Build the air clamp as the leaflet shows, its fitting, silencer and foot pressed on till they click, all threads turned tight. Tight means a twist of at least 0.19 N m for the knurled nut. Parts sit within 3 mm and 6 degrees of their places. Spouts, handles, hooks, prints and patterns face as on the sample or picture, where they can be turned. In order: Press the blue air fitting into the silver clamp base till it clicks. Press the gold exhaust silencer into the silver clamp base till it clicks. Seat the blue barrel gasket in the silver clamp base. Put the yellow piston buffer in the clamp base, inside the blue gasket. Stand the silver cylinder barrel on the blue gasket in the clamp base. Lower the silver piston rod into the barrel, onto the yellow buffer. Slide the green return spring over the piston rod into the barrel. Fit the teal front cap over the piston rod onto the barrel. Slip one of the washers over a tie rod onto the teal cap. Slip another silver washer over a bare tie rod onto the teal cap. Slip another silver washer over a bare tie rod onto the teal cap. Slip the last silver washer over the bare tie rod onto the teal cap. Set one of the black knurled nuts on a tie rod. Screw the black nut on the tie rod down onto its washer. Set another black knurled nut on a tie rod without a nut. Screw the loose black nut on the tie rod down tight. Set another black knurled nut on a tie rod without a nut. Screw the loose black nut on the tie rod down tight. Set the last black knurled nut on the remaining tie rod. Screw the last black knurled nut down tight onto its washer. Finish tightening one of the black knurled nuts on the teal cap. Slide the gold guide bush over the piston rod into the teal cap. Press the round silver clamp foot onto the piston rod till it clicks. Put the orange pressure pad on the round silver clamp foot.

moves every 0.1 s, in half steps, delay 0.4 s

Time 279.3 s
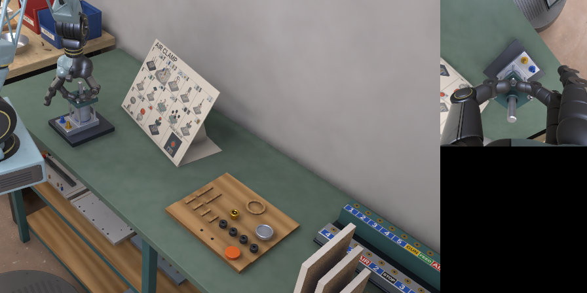C538 R401757634500600500400500504007t500483658i530597676m500514660r470595676e396592564

R502508498
R502514498
hold
hold
R503502496
hold
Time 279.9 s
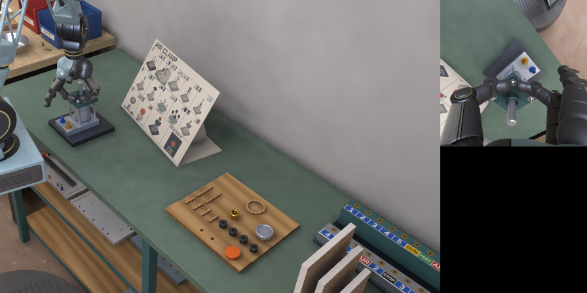C538 R400759634500600500400500504007t500483658i530597676m500514660r470595676e396592565

hold
Rt500504498m500494497
R503500496t500501500m500499500
Rt500499500m500501500
hold
Rt500498500m500502500
Rt500498500m500502500
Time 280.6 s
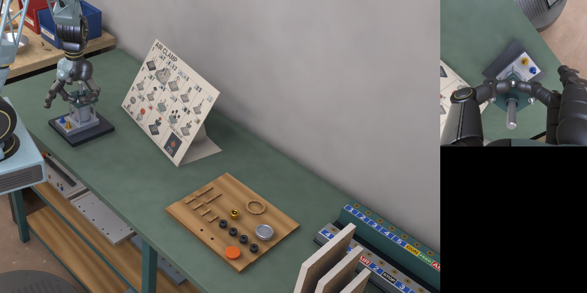C538 R401760634500600500400500504007t500483658i530597676m500514660r470595676e397593566

Rt500496500m500503500
Rt500496500m500503500
R504492499m500503500
R505476497t500495500i500512494m500506500r500512494
R515456489500504500500i500517490r500520489
R530440475500510500500i500516490r500520488
R551442460500520500500i500512491r500516489
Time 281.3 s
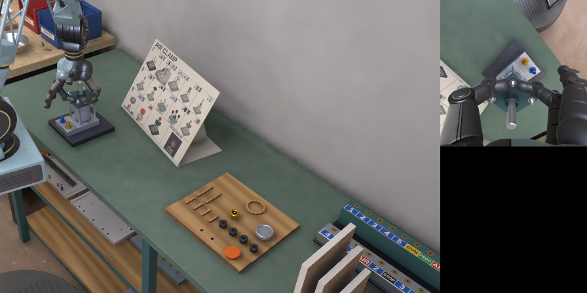C538 R400760634500600500400500504014t500480658i530597676m500517660r470595676e397593566

R571460443500530502500i500512490r500511491
R584484431500536502500i500510492
R591500427500538502500i500507494r500503497
R591510425498538500500
R593518425498538500500r500503497
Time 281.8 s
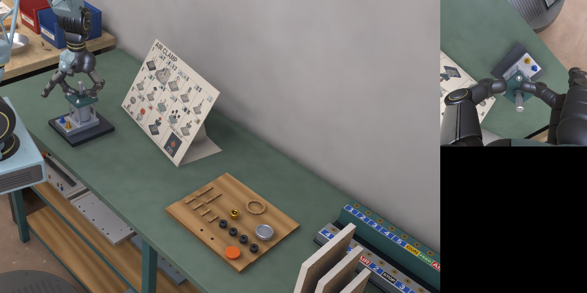C538 R406749630501600500401501511024t500475657i530614666m500523660r470617664e390588555

R593522425498540500500
R593526423500540500500
R593526423500540500500r500503497
R593526425498538500500r500506495e535512517
R593526425498538500500
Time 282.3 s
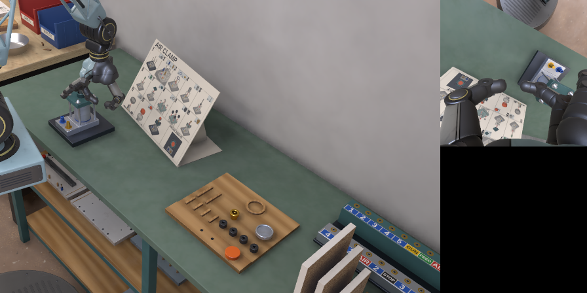C538 R427748613500600500409500542025t500475658i530624657m500523660r470620661e392587548

R591526427498540498500r500507493
R591526425498540498500r500503497
R593526423498540498500r500502498
R595526426498538500500r500504496
R593526427498538500500
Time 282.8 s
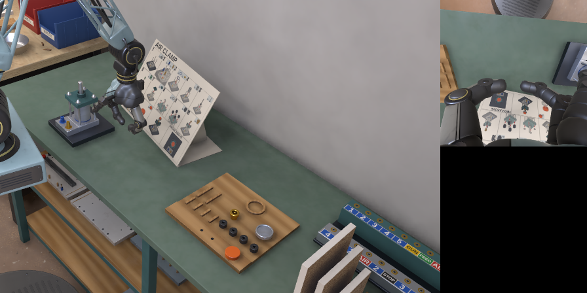C538 R450754594499600500429499571025t500474658i530624657m500523660r470622660e403590546

R593526427498538500500r500504496
R591526425500540498500r500503497
R593526425500540498500
R593528425498540498500r500503497
R593528425498540500500
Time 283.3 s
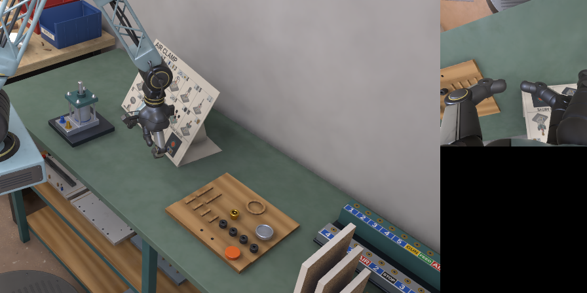C538 R473760575499600500458500591025t500474658i530624657m500523660r470622659e418596544

R591528427498538500500
R591526425500538500500r500503497
R591526427500538498500
R591526427498538498500e536528516
R588526430498538498500r500503497e535530519
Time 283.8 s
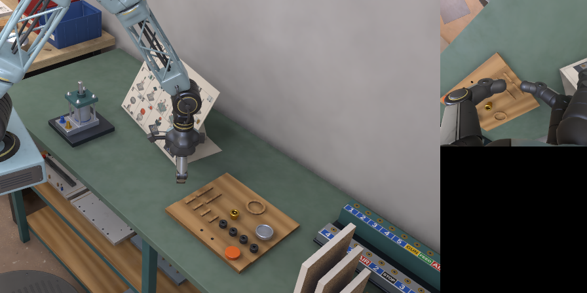C538 R496766556499600500493500600025t500474658i530624657m500523660r470621660e434604539

R585526434498536500500e533530517
R581526433500534498500e531530510
R576526440500530498500r500503497e526528512
R566524448498528498500
R548520463498522500500r500503497
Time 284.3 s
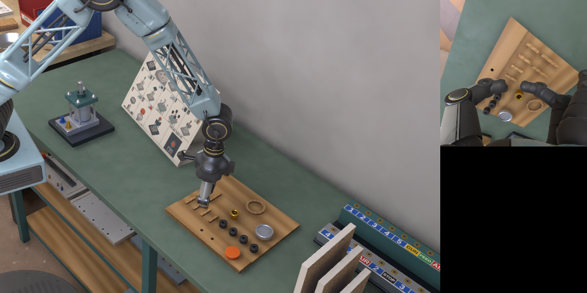C538 R519772538499600500526500596025t500474658i530624657m500523660r470620661e450615535

R532516474500514500500r500503497
R518514483500506498500
hold
R504504499
R502502502500500500500r500506495
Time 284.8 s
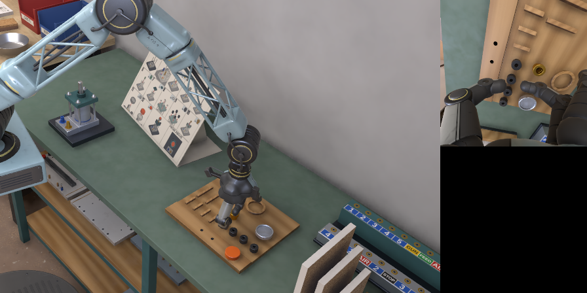C538 R536777524499600500551500586025t500474658i530624657m500523660r470617663e461627532

hold
R502506498
R502512498r500505496
R502522498r500505496
R502532498r500505496
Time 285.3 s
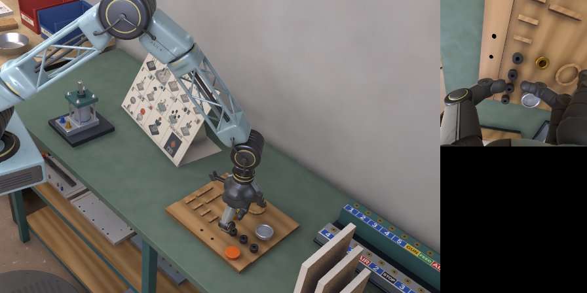C538 R538779522500600500553500585025t500474658i530624657m500523660r470616664e462628531

R502538498r500504496
R500532498
R500522498
R502512498
hold
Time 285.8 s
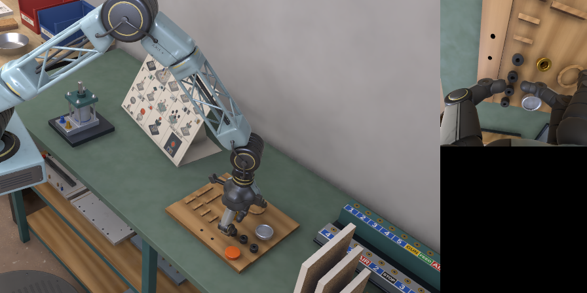C538 R538782522500600500553500585025t500474658i530624657m500523660r470622660e464630531

hold
hold
hold
hold
R500506498
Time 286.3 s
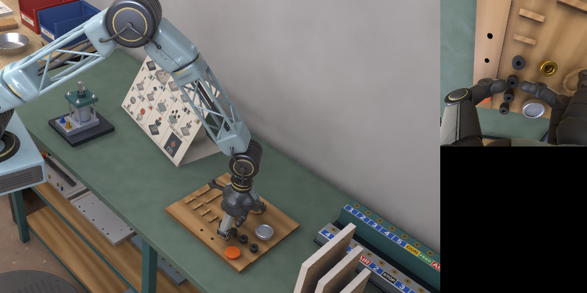C538 R538787522500600500553500585025t500474658i530624657m500523660r470624657e466633531

R500508500
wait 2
R502502498
hold
Rt500502500m500499500
R504506499t500505500m500495500
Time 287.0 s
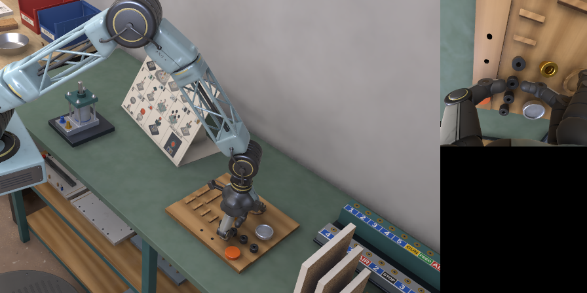C538 R538787522500600500553500585025t500474658i530624657m500523660r470624657e466633531

R505506497
Rt500504500m500495500
Rt500499500m500499500
Rt500501499i500498502m500495497r500498502
Ri500496504r500495504
Rt500502499i500495504m500495498r500494505
R502496500i500494505r500494505
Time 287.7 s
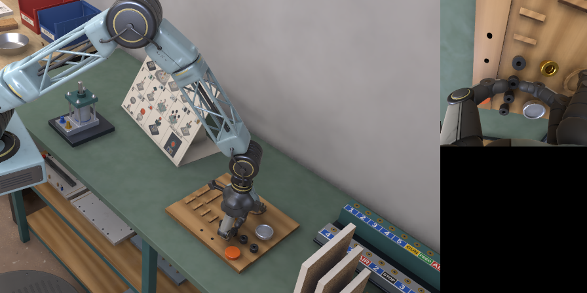C538 R538787522500600500553500585018t500478658i530624657m500520660r470624657e466633530

R500482500i500495504
R490462510500496500500t500503499m500496499r500497503
R473446523500490500500t500504498i500497502m500495498r500497502
R455440540500486502500t500505498i500497502m500494498r500496502
R440444551500482502500i500496503m500493497r500498501
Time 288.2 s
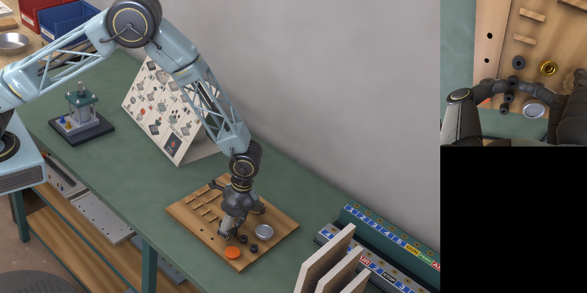C538 R538786522500600500553500585017t500478658i530618662m500518659r470618662e466633530

R431452557500480502500t500506497i500496503m500492496r500497502
R426458562500478502500t500506497i500496503m500491496r500497503
R423462566500478502500t500507497i500496502m500490495r500495503
R421466567500478502500
R419468567502478502500t500508496i500497502m500488494r500497502
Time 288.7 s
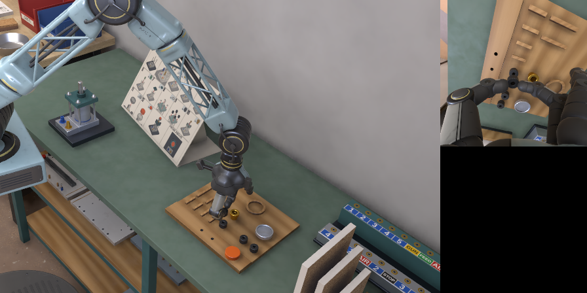C538 R527773531500600500544500590016t500478658i530613666m500518660r470614665e456621534

R416470569502476502500i500497502m500487494r500497502
R418470569502476502500e409446545
R416470569500476502500t500509495i500496502m500486493r500496502
R416470569500476502500t500510495i500496502m500485492r500496502
R416470569500476502500
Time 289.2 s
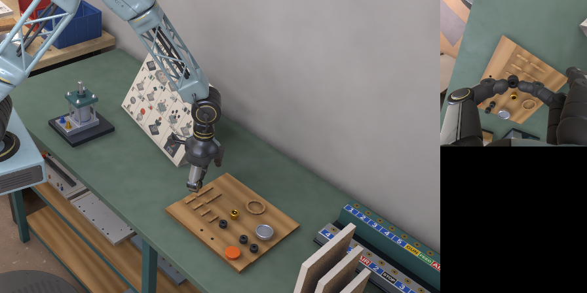C538 R507763548500600500525500597016t500478658i530608669m500518660r470609669e439607539

R419470567502476502500t500511494i500496502m500483491r500496502
R418470569502476502500
R418470569500476502500t500512493i500496502m500482490r500496502
R418470571500476502500i500496502m500481489r500496502
R418470569502476502500
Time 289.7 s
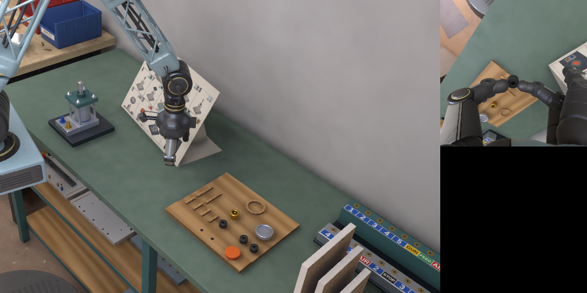C538 R485754566500600499504501600016t500478658i530603672m500518661r470604672e420597544

R418468569502476502500t500513493i500496502m500480489r500496502
R416468569502476502500
R418468569502476500500
R418470569502478502500
R418470569500478502500i500498501r500498501
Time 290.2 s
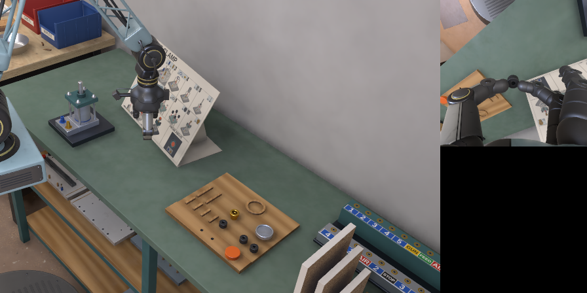C538 R463746584500600499483501598016t500478658i530598674m500518661r470598674e402590545

R418470569500476502500
R418470569502476502500
R418468569502476502500
R418468569502476502500
R418468569502476502500
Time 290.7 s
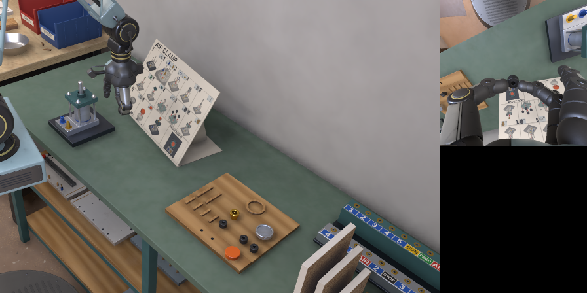C538 R442738602501600499463501593016t500478658i530595676m500518661r470596676e387586543

R418470569502476502500
R420474569502476502500
R421480567502478502500
R423492566500478502500
R425506564502478502500
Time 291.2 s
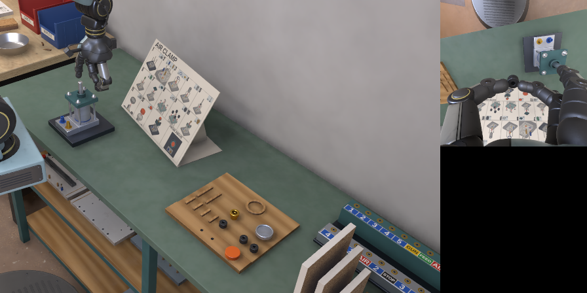C538 R420729620501600499444501583016t500478658i530595676m500518661r470595676e377584541

R433526558502480502500
R443544549502482502500
R455562538502486502500
R470574525502490502500
R483578513
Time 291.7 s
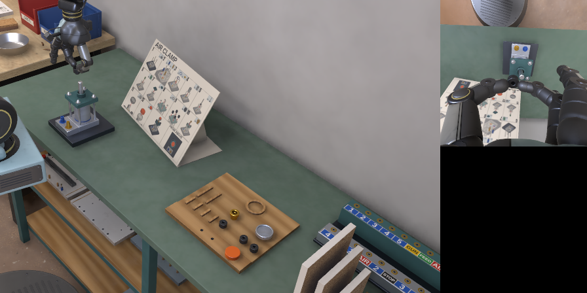C538 R400727637501600499428501570016t500478658i530595676m500518661r470595676e375585545

R493574505502498500500
R502562500
R502544498
R503524496
hold
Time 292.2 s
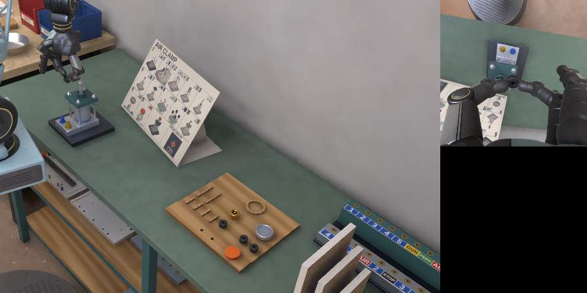C538 R390744645500600499422501563016t500478658i530595676m500518661r470595676e384589560

hold
hold
hold
hold
hold
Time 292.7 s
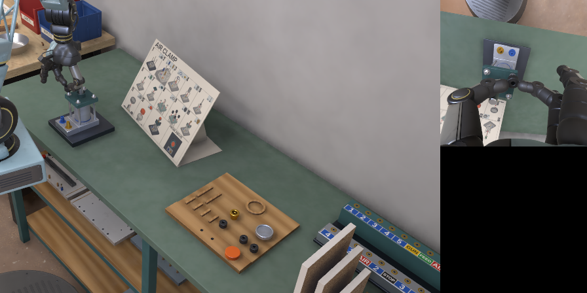C538 R390752645500600500422500563016t500478658i530595676m500518661r470595676e388591567

hold
R505498497
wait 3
R502504498500498502500
R502510498
R503514496
R503512496
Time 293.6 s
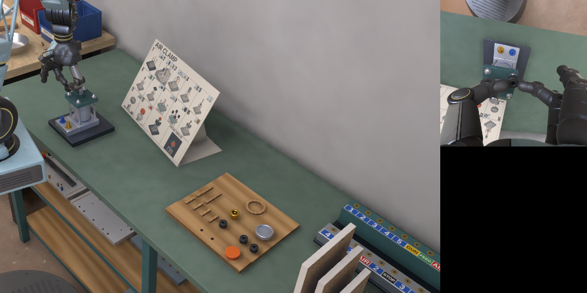C538 R390751645500600500422500563016t500478658i530595676m500518661r470595676e388591567

hold
R503504496
hold
hold
R503504496500502500500
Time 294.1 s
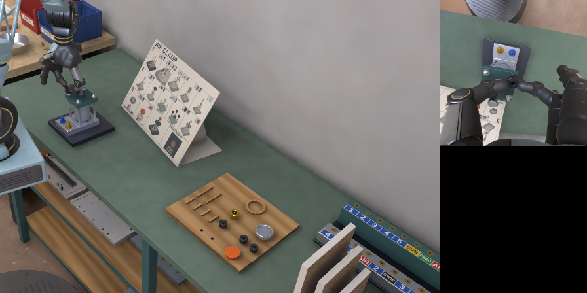C538 R390753645500600500422500562016t500478659i530595676m500518661r470595676e389592569

R503504496500508500500
R503504496500532500500
R503504496500558502500
R503504496500582502500
R503504496500594500500
R503504496498600500500
R501504496500602500500
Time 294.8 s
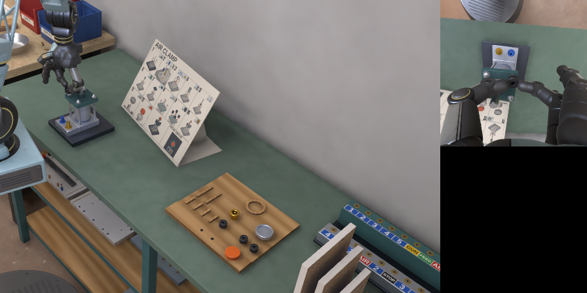C538 R390753645500600500431500573016t500479659i530595676m500518661r470595676e388592569

R501504496500602500500
R501504496500600500500
R500504498500600502500
R500504498500598502500
R500504498498598500500
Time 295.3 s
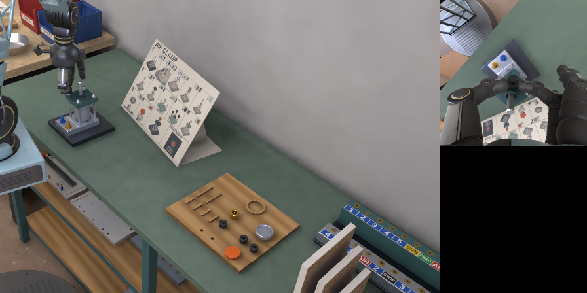C538 R390753645500600500508500600016t500479659i530595676m500518661r470595676e383592570

R500504498498574500500
R498504498500538500500
hold
hold
Rm500481490
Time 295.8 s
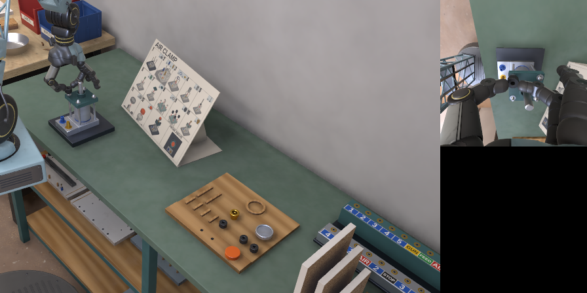C538 R390753645499600500580500560016t500479659i530595676m500518661r470595676e378591571

R500504498500498500500t500506497m500490496
R501506496500496500500t500499500m500499500
R501506496500494502500m500501500
R503506496500490502500
R503504496500470502500t500498500m500501500
R503502496500446500500t500497500m500502501
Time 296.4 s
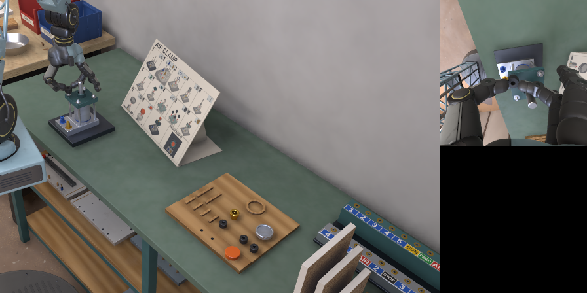C538 R390753645500600501585500553016t500479659i530595676m500518661r470595676e376591571

R503502496500424500500t500497500m500503501
R502502498500410500500
R502502498500402500500m500502500
R502502498500400500500
R503502496500400502500i500514493r500514493e514514531
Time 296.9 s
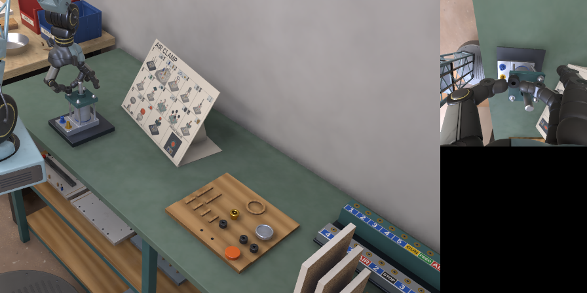C538 R390754645499600501568500574020t500477658i530595676m500520661r470595676e378591571

R505502497500400502500t500501500i500517491m500499500r500517491
R504500499502400500500i500517490r500517490
R502500498502400500500i500515489r500515490
R503500496500400500500m500499499
R502502498500428500500i500509493r500508494
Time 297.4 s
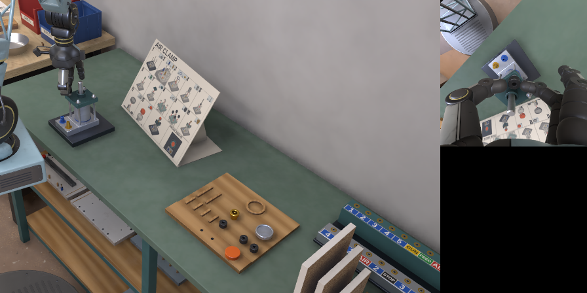C538 R390754645499600500488500599024t500475658i530601673m500523661r470601673e383592570

R502502498500466502500
Rr500502498
R505500497r500502498
Ri500502499r500503497
Rr500505496
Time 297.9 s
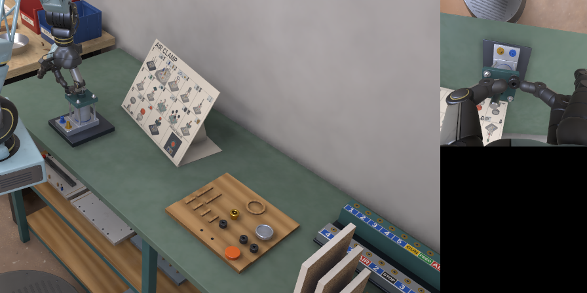C538 R390754645500600500422500563022t500476658i530621660m500521660r470621661e388592569

Ri500502498
Rt500504499m500496500
R502500498500504500500t500505499i500501499m500495500
R502500498500524500500t500505500m500501500
R503502496500550500500t500499500m500499499
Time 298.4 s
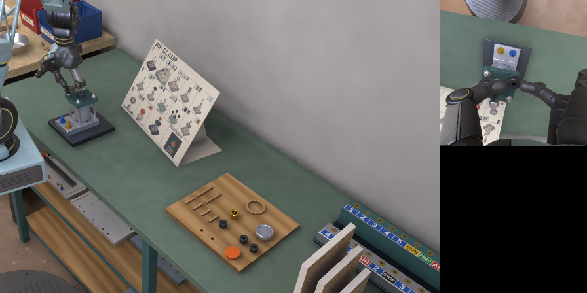C538 R390754645499600500422500562022t500476658i530624658m500521660r470623659e389592569

R503502496500574500500t500501498i500497503m500494497r500497502
R502502498500590500500i500495505r500496504
R504502499500598500500r500494505
R505502497500602500500t500502499i500497502r500495504
R505502495500602500500i500498501m500495498r500496503
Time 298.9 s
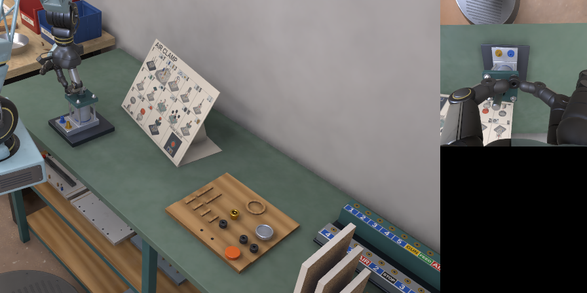C538 R390754645500600500438500579018t500479658i530625657m500521660r470625657e388592569

R505502495500600500500t500503499i500497502m500494498r500496503
R505502495500598502500i500494504m500493497r500496503
R503502496500596502500t500504498i500494505m500492497r500495503
R503502496500596500500t500505498i500495504m500491496r500496503
R503502496500582500500i500496503m500490496r500497502
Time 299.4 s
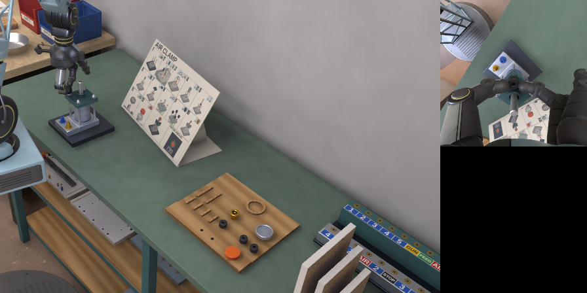C538 R390754645500600500521500598017t500479657i530619661m500519659r470618663e382592570

R503502496500548500500t500506497i500496502m500489495r500497502
Rt500507497i500497502m500488495r500497502
Ri500497502m500487494r500497502
hold
Rm500488494r500498501
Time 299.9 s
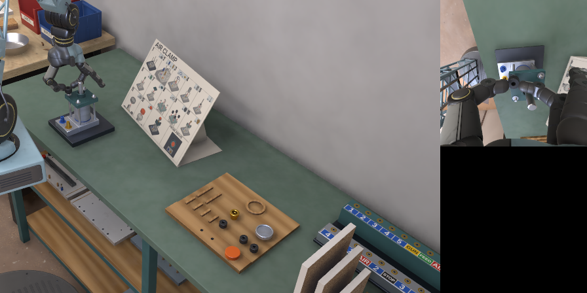C538 R390754645499600501584500554016t500479657i530612667m500519660r470612667e377591571

R503502496500496500500t500503499i500500499m500495498r500499500
R505502497500494500500t500499500i500501499m500501500r500501499
R505502497500472500500i500502499
R505502497500446500500
R503502496500424500500t500498500m500502500
R502502498500410502500
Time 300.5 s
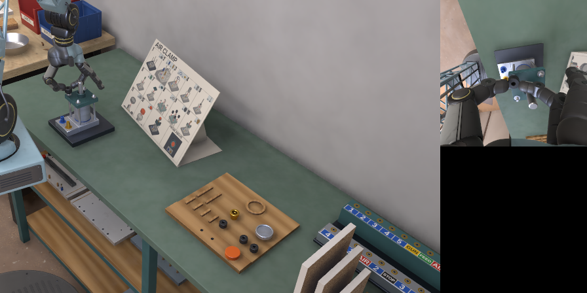C538 R390754645500600500585500552016t500479658i530608669m500519660r470608669e376591571

R502502498500404502500
R504502499502402502500
R502502498502400500500i500507495r500508495
R503500496502398500500i500508494r500509494
R502500498500398500500
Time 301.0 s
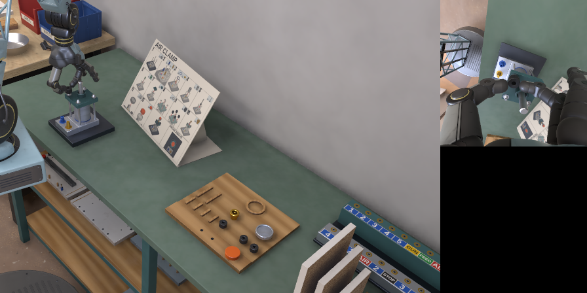C538 R390754645499600500543501590020t500477658i530610668m500521660r470609668e379592571

R504500499500400500500
R502502498500400500500
R503502496500420502500i500503498r500503497
R503500496500458502500i500505496r500505496
hold
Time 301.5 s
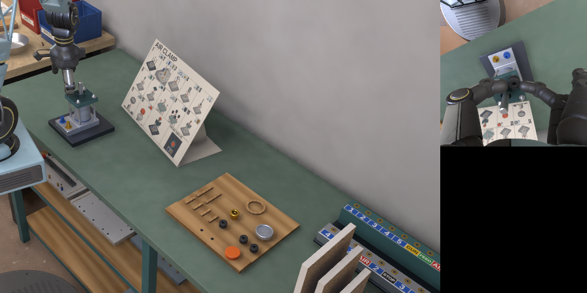C538 R390754645500600500457500590021t500477658i530618663m500521660r470618663e386592569

hold
Rr500501499
Rt500502500i500502498m500498500r500502499
R504502499500502500500t500505500m500495500
R502502498500508500500
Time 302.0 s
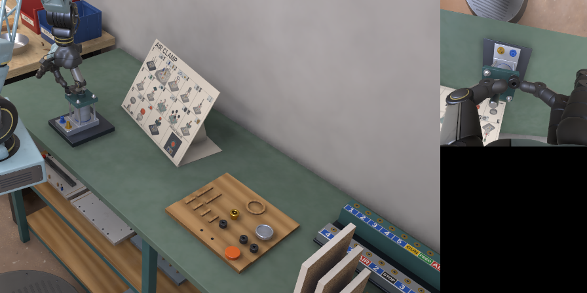C538 R390754645500600500421500562021t500477658i530622659m500521660r470623658e390592569

R503502496500532500500t500500499m500498499
R503502496500558500500t500501499i500497503m500496498r500497503
R503502496500582500500i500495505r500496504
R505502497500594500500t500501499i500494505
R505502497500600502500t500502499i500496503m500495498
R505502497500602502500i500499501
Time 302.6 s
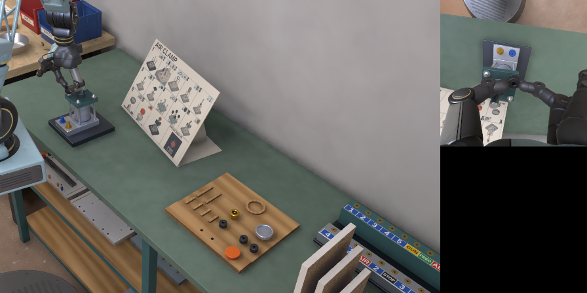C538 R390754645500600500427500569017t500479658i530625657m500520660r470625657e389592569

R505502497500602500500i500498501r500499501
R505502497500600500500t500503499i500497502e463510541
R503502496500600500500i500498501m500494498r500498501
R502500498500598500500t500504498i500497502m500493498r500498501
R502502498500596500500i500497502m500492497r500498501
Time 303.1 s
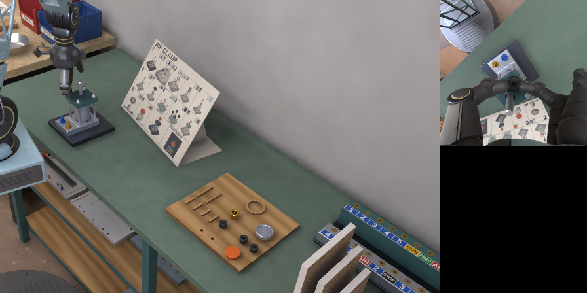C538 R390754645499600500500500600017t500479657i530619662m500520659r470621660e384592570

R502502498500570500500t500505498i500496503m500492497r500494504
R502502498500532500500t500506497m500491496r500494505
Rt500507497i500497502m500490496r500494504
R502502498500500500500t500507496i500497502m500489495r500496503
hold
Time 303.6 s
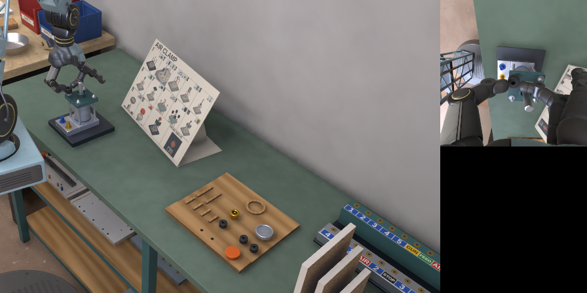C538 R390754645499600500577500564017t500479658i530615664m500519660r470618662e377591571

Rt500508496i500497502m500488494r500497502
Rt500506497i500499501m500492496r500498501
R502502498500496500500t500501499i500501500m500498499r500500499
R502502498500488500500t500499500i500502499m500501500r500502499
R502502498500464502500i500501499
R502502498500438502500t500498500m500501500
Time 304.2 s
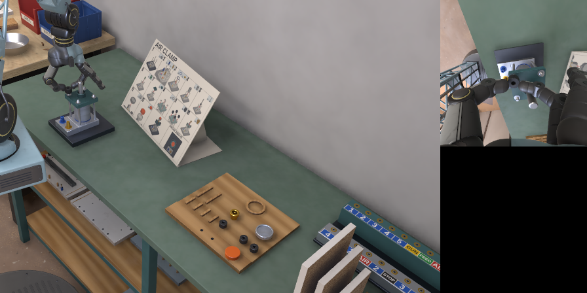C538 R390754645500600500585500552017t500479658i530610668m500519660r470610668e376591572

R502502498500418500500t500498500m500502500
R502502498502408500500
R502502498502402500500i500502499m500501500r500501499
R505502497500400502500i500507495r500507495
R503500496500400500500i500510493r500510492
